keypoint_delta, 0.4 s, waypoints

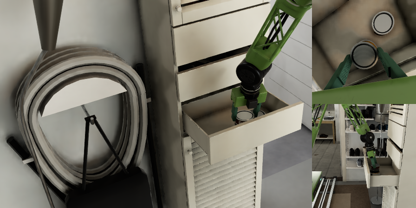R 242 786 1153, -5 95 29, 99 0 16, 71. Camera 869, -6 52 85, 99 11 0

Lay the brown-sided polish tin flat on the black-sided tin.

R500510499509500502490500499
